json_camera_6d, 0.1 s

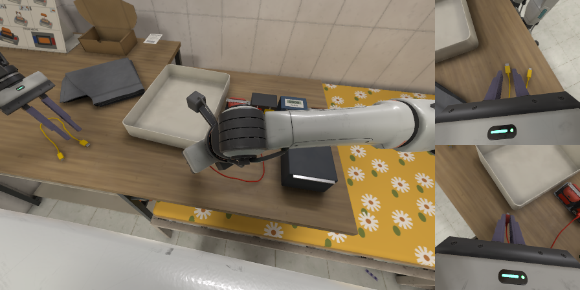R -41 27 497, -29 17 94, 83 -45 33, 12. L -451 -40 574, 45 70 56, -46 72 -52, 28. Base. Head 11 54. Camera 491, 0 -58 -81
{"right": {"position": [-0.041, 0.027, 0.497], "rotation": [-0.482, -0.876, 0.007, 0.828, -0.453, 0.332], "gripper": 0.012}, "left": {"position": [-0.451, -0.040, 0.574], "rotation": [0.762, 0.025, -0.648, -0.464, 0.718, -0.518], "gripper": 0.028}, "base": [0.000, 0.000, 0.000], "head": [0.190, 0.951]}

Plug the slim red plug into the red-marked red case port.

{"right": {"position": [-0.010, 0.023, 0.501], "rotation": [-0.373, -0.927, 0.044, 0.905, -0.353, 0.237], "gripper": 0.000}, "left": {"position": [-0.451, -0.040, 0.574], "rotation": [0.762, 0.026, -0.647, -0.464, 0.718, -0.518], "gripper": 0.028}, "base": [0.000, 0.000, 0.000], "head": [0.189, 0.951]}
